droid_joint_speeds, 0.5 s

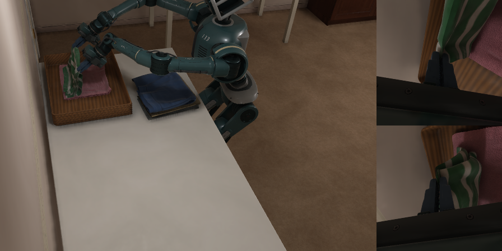R joints 102 31 -109 71 -112 46 -42, 724 -196 942, 74 4 -67, -66 -10 -74, 4. L joints 96 4 -98 59 56 -64 -17, 703 7 937, 73 5 -68, -67 -10 -73, 3. Torso joints 289. Base. Camera 617 1720 2097, -20 -72 -66, -98 20 7

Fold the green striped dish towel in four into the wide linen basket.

[-0.03, 0.11, -0.01, 0.18, 0.14, 0.11, -0.05, 0.95, -0.02, 0.02, -0.03, 0.15, 0.16, -0.15, 0.04, 1.00, 0.001, 0.000, 0.000, 0.000]
